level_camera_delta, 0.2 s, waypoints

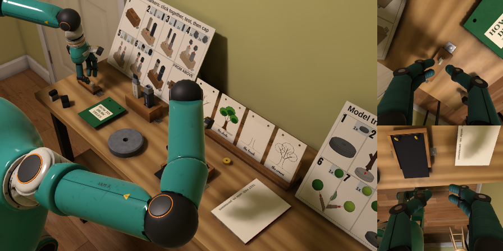R -2 822 723, 0 100 -1, 69 0 -73, 32, tips 0 -25 146, 12 24 147, -12 24 147. L -342 919 1239, 11 99 9, -23 11 -97, 21, tips 0 19 145, 12 -19 147, -12 -18 147. Base. Camera 980, 0 68 73, 100 -1 0

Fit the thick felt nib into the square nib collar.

R500500500500500500501t500500499i500500500m500500500 L501501500t500500500i500500500m500500500 B500500500
